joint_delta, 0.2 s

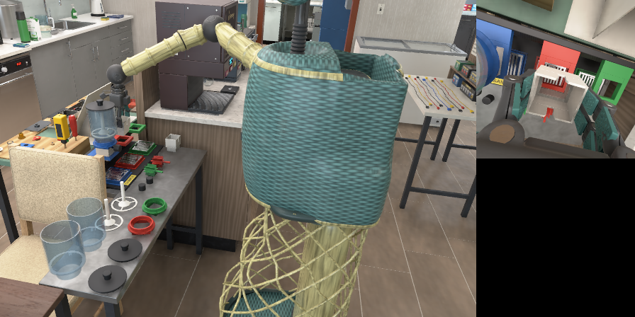R joints 113 53 44 87 -80 -64 34, 813 -489 239, 5 -9 -99, -11 -99 8, 67. Torso joints 729. Base. Camera 125 1157 952, 6 -88 -46, -99 -10 4

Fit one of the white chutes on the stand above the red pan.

R488494494497494518506490 B500500500
